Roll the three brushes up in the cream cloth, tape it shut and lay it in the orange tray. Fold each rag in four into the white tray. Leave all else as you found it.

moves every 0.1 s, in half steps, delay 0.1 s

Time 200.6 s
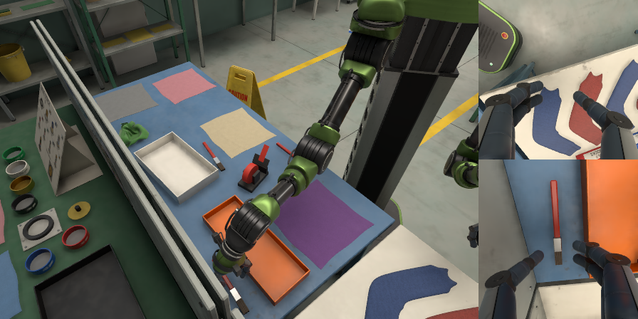C546 R491709338500600501582499557044t500469646i512530647m488530647e556665417 L672699351504599484526483405046t500532645i512469647m488469647e700702434

R496532512t500504500i500496500m500496500
R494542513498504501500t500510498i500493499m500493499
R494548513t500499501i500500501m500500501
R496552512t500504499i500496499m500496499
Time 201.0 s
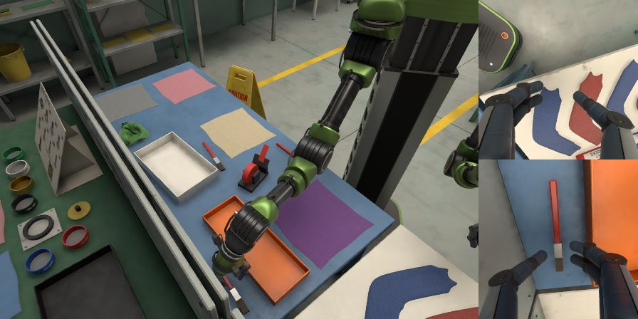C546 R490715340500600500583500556031t500476644i512525646m488525646e557666418 L672699351504599484526483405046t500532645i512469647m488469647e700702434

R496552509498502501500t500498501i500500501m500500501
R498548508
R499540506500502500500
R500530504
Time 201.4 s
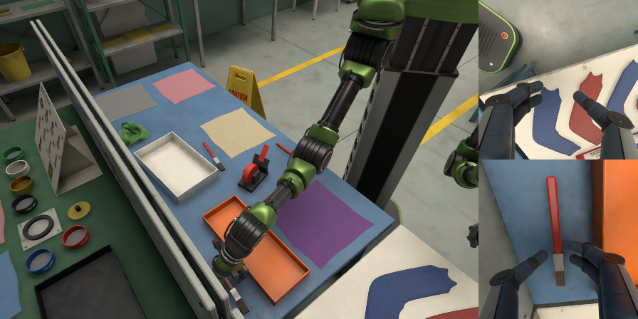C546 R489723341500600499583500555031t500476645i512524647m488524647e557668419 L672699351504599484526483405046t500532645i512469647m488469647e700702434

R501518502
hold
hold
hold
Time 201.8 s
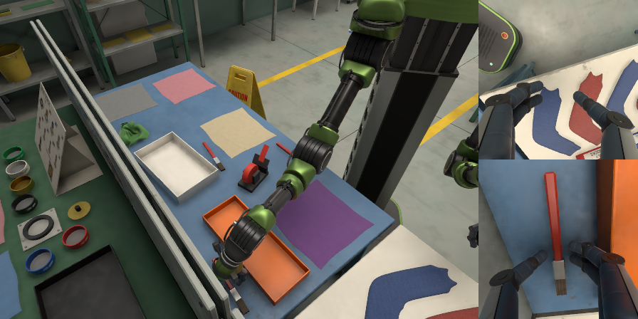C546 R489727341500600500584500555032t500475645i512524647m488524647e556667419 L672699351504599484526483405046t500532645i512469647m488469647e700702434

R504498502
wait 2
R503500501
R503504501
R503506501
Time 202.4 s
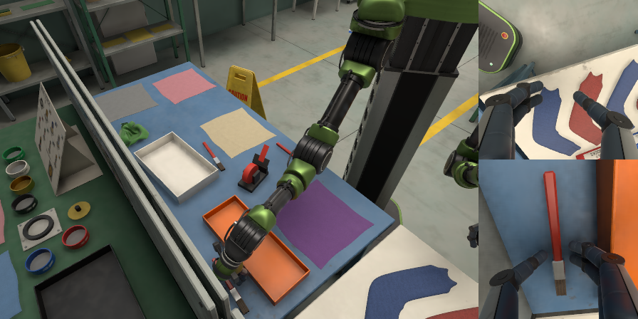C546 R489728341500600500584500555032t500475645i512524647m488524647e557667419 L672699351504599484526483405046t500532645i512469647m488469647e700702434

R501506502
R502508503
R501498502i500500499m500500499
hold
